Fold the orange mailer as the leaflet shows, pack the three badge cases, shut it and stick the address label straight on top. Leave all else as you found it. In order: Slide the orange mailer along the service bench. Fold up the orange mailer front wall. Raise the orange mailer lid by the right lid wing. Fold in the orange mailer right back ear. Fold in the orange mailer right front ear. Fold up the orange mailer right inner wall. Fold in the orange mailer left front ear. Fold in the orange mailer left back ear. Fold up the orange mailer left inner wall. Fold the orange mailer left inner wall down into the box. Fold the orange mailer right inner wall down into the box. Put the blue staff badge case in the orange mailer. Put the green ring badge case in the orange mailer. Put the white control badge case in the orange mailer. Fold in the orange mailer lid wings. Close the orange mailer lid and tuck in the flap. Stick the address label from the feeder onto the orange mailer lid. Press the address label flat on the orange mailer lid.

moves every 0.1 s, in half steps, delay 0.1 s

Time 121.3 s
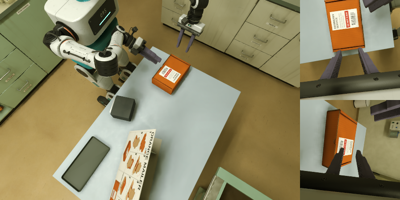C569 R512705389580552469543415469036e457638341 L546698406486597481418500557050e525640487

done
